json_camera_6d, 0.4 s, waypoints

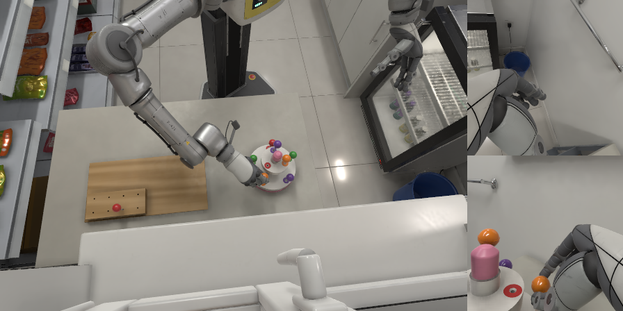R 100 71 875, 59 32 74, 43 65 -63, 11, tips 15 30 134, 17 67 135, 7 49 68, -11 47 60. L 449 -216 747, -37 86 37, -89 -20 -41, 104, tips 9 10 133, 25 -112 135, 6 -113 135, -11 -113 131. Base. Camera 950, 2 -36 -93
{"right": {"position": [0.100, 0.071, 0.875], "rotation": [0.680, -0.692, -0.243, 0.432, 0.646, -0.629], "gripper": 0.011, "thumb": [0.015, 0.030, 0.134], "index": [0.017, 0.067, 0.135], "middle": [0.007, 0.049, 0.068], "ring": [-0.011, 0.047, 0.060]}, "left": {"position": [0.449, -0.216, 0.747], "rotation": [0.278, 0.476, -0.834, -0.888, -0.205, -0.413], "gripper": 0.104, "thumb": [0.009, 0.010, 0.133], "index": [0.025, -0.112, 0.135], "middle": [0.006, -0.113, 0.135], "ring": [-0.011, -0.113, 0.131]}, "base": [0.000, 0.000, 0.000]}

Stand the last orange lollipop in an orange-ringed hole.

{"right": {"position": [0.100, 0.076, 0.885], "rotation": [0.680, -0.692, -0.243, 0.432, 0.645, -0.630], "gripper": 0.000, "thumb": [0.016, 0.044, 0.130], "index": [0.018, 0.054, 0.131], "middle": [0.007, 0.049, 0.068], "ring": [-0.011, 0.046, 0.061]}, "left": {"position": [0.449, -0.216, 0.747], "rotation": [0.278, 0.477, -0.834, -0.887, -0.205, -0.413], "gripper": 0.104, "thumb": [0.009, 0.010, 0.133], "index": [0.025, -0.112, 0.135], "middle": [0.006, -0.113, 0.135], "ring": [-0.011, -0.113, 0.131]}, "base": [0.000, 0.000, 0.000]}
